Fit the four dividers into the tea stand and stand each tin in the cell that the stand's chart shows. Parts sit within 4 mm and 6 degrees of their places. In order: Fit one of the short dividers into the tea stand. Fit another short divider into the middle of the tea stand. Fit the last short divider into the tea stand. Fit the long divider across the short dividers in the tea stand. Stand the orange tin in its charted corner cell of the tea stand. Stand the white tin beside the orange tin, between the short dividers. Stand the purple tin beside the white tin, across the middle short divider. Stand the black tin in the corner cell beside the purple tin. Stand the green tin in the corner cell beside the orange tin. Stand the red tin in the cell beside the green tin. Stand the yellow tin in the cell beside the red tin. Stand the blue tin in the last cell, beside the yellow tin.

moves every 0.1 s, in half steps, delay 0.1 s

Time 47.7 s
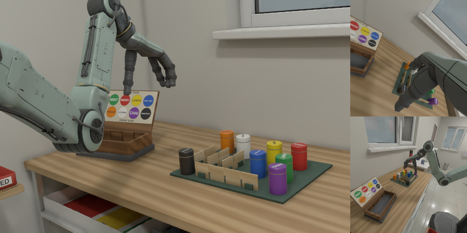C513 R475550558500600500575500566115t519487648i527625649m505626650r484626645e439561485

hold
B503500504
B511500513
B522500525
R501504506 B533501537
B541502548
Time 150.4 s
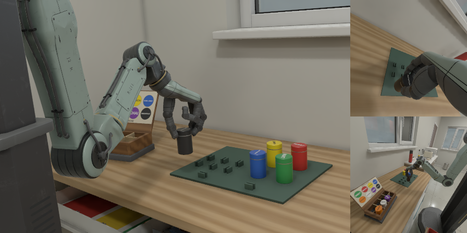C513 R499584552500600500591500542036t519525649i531581650m508581649r486550569e443569467

R468460536
R444468560500502500500
R431480578
R427492580
R427498580
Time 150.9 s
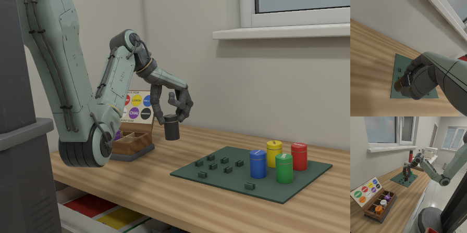C513 R489576564500600500591500541036t519526649i531581650m508581649r486551567e444566479

R427498580
R427496580
R427496580
R427498580
R428498578
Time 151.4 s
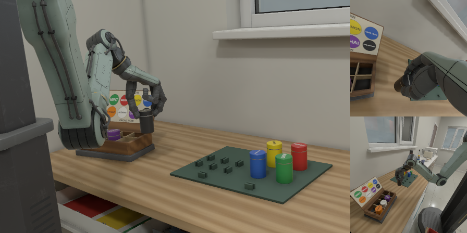C513 R468575586500600500591500541036t519526649i531581650m508581649r486551567e439561496

R433496572502502501500
R443496562
R458502546
R473508529
R486510515
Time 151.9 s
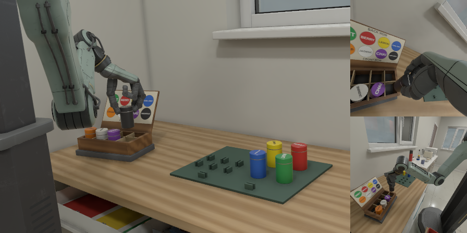C513 R451575605500600499592500540036t519526649i531581650m508581649r486551567e432552510

R496512505
hold
hold
hold
hold
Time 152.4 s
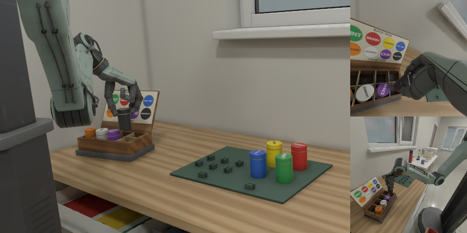C513 R449577607500600500592500540036t519526649i531581650m508581649r486551567e432552511

Rt504517497r500501500
hold
hold
R500510497503500500500
R501520496506500499500
R501530496
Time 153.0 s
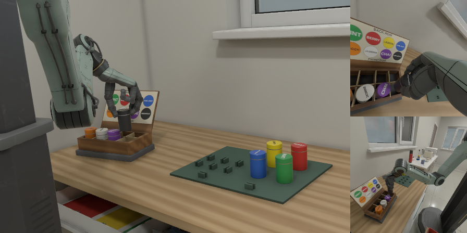C513 R449579607500600502592499540036t521525649i532581650m508581649r486552567e432552510

R500534500
R500538500
R500536500
R500540500
R500544500t501517497
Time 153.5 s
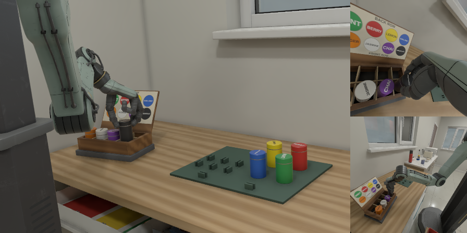C513 R450589606500600503592499540036t521525649i532581650m508581649r486552567e432555507

R500538500
R498528499
R498518499
R501510498
hold
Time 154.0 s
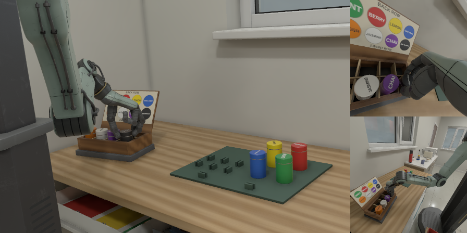C513 R449597606500600502592499540036t520525649i531581650m508581649r486552567e432556505

R500502500
hold
R500500500
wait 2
Rt501509499i499494499m500497500
R500498500t501500500i500499500m500499500
Rt500499500i500501500m500501500
hold
R500498500t500500499i500501500m500501500
